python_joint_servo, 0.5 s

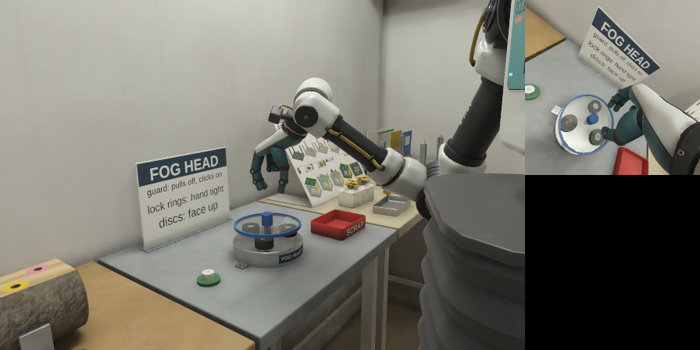R joints 10 24 121 7 -97 31, 445 -353 1021, 1 0 -100, 91 -41 1, 40, tips 15 20 124, 24 74 125, 6 74 125, -10 40 66, -22 39 59. Torso joints 434. Camera 216 478 1234, 28 -94 -21, -96 -28 -3
arm.servo_j([0.169, 0.416, 2.119, 0.125, -1.685, 0.533])
arm.gripper.move(0.040)
arm.move_thumb(0.015, 0.020, 0.124)
arm.move_index(0.024, 0.074, 0.125)
arm.move_middle(0.006, 0.074, 0.125)
arm.move_ring(-0.010, 0.040, 0.066)
arm.move_little(-0.022, 0.039, 0.059)
torso.move(0.434)

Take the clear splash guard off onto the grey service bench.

arm.servo_j([0.167, 0.419, 2.119, 0.128, -1.683, 0.536])
arm.move_thumb(0.015, 0.019, 0.124)
arm.move_index(0.024, 0.075, 0.125)
arm.move_ring(-0.010, 0.040, 0.067)
arm.move_little(-0.021, 0.039, 0.059)
